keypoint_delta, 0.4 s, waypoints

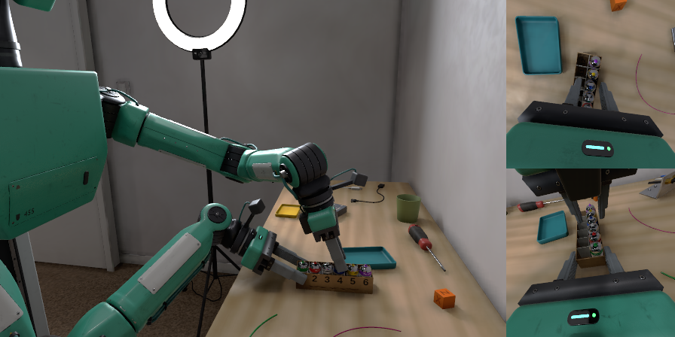R 89 382 667, 88 45 -16, -18 0 -98, 51. L 165 347 643, 35 93 -7, -18 0 -98, 35. Camera 410, -1 23 97, 100 3 0

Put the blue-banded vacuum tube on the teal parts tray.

R500500500499500495501500504 L500509500
